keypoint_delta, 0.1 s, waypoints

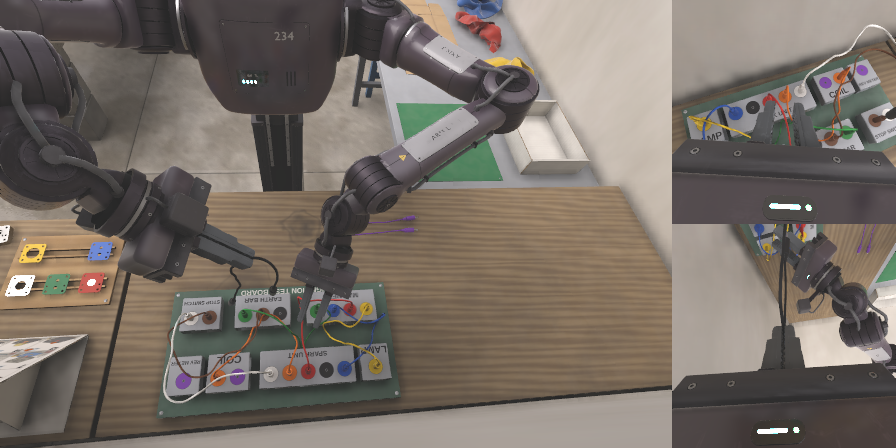R -82 401 176, 70 71 -6, 9 -1 100, 2. L 9 655 170, -25 70 -66, -94 0 35, 20. Base. Camera 1722, 8 87 49, 100 -9 0

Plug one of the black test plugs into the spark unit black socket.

R536501472500499503500500494 L500500500 B500500500
